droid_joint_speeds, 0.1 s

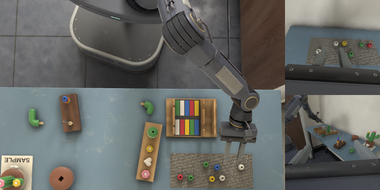R joints 92 12 48 102 50 98 50, 356 -316 277, 34 93 -11, 94 -33 11, 110. L joints 9 42 -62 89 105 47 71, 529 610 91, 79 22 -58, 27 -96 1, 31. Torso joints 390. Base. Camera 604 321 1434, -12 -5 -99, -34 94 0

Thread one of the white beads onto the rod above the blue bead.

[0.01, 0.00, 0.00, -0.01, 0.00, 0.01, 0.00, 0.00, 0.44, 0.37, 0.14, -0.44, 0.24, 0.02, 0.08, 0.72, -0.003, 0.000, 0.000, 0.00]
